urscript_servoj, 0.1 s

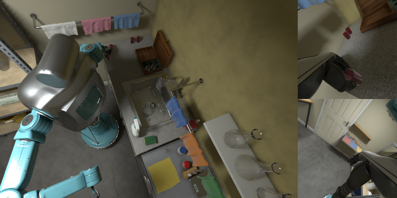R joints 115 67 -121 117 -78 115 12, 291 -402 332, 0 0 -100, -82 -58 0, 96, tips 15 -12 123, 21 106 124, 4 106 125. L joints -63 -1 56 101 26 -35 45, -132 595 62, 0 0 -100, 0 -100 0, 35, tips 15 -20 124, 21 -70 125, 4 -70 125. Torso joints 546. Base. Camera 470 -226 1278, -3 42 -91, 91 39 15
servoj([2.0032, 1.1730, -2.1035, 2.0385, -1.3619, 2.0029, 0.2143]) # right
rq_move(0) # right
set_thumb([0.015, -0.012, 0.123]) # right
set_index([0.021, 0.106, 0.124]) # right
set_middle([0.004, 0.106, 0.125]) # right
servoj([-1.0937, -0.0144, 0.9741, 1.7661, 0.4574, -0.6117, 0.7870]) # left
rq_move(162) # left
set_thumb([0.015, -0.020, 0.124]) # left
set_index([0.021, -0.070, 0.125]) # left
set_middle([0.004, -0.070, 0.125]) # left
set_torso([0.546])
set_base([0.000, 0.000, 0.0000])

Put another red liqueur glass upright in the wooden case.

servoj([2.0027, 1.1718, -2.1035, 2.0375, -1.3616, 2.0026, 0.2144]) # right
servoj([-1.1248, -0.0080, 1.0052, 1.8581, 0.4735, -0.6952, 0.8114]) # left
rq_move(203) # left
set_thumb([0.016, -0.031, 0.122]) # left
set_index([0.021, -0.063, 0.123]) # left
set_middle([0.004, -0.066, 0.124]) # left
